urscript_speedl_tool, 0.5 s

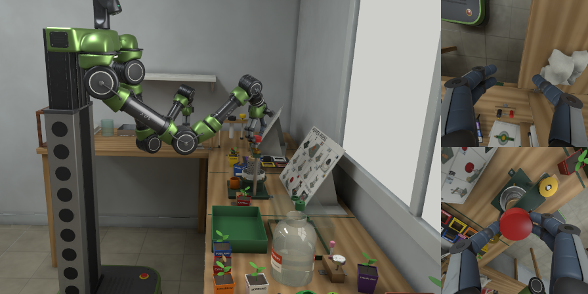R 165 402 1616, -2 100 0, -63 -1 -78, 45, tips 0 -31 144, 12 31 146, -12 32 146. L -178 507 2165, 0 100 0, -5 0 100, 60, tips 0 39 145, 12 -38 147, -12 -38 146. Base. Camera 1451, 1 27 96, 100 -3 0

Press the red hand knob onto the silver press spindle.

speedl(in_tool([-0.001, -0.001, 0.022, 0.00, 0.00, 0.00]), a=5) # right
rq_move(192) # right
set_thumb([0.000, 0.000, 0.000]) # right
set_index([0.000, 0.000, 0.000]) # right
set_middle([0.000, 0.000, 0.000]) # right
speedl(in_tool([0.000, 0.000, 0.000, 0.00, 0.00, 0.00]), a=5) # left
rq_move(133) # left
set_thumb([0.000, 0.000, 0.000]) # left
set_index([0.000, 0.000, 0.000]) # left
set_middle([0.000, 0.000, 0.000]) # left
set_base([0.000, 0.000, 0.000])
